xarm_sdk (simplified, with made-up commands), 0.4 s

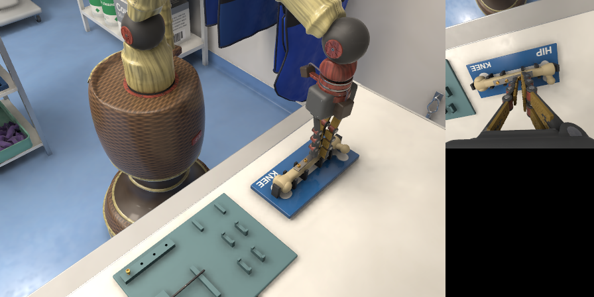R 644 -163 80, 0 0 -100, 48 88 0, 7. Base. Camera 757 -825 730, -34 61 -72, 88 48 0
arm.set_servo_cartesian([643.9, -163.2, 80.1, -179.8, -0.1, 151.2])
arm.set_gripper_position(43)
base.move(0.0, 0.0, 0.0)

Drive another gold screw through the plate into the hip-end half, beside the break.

arm.set_servo_cartesian([639.8, -165.8, 79.3, -180.0, 0.0, 95.2])
arm.set_gripper_position(3)
base.move(-0.2, 0.0, 0.0)
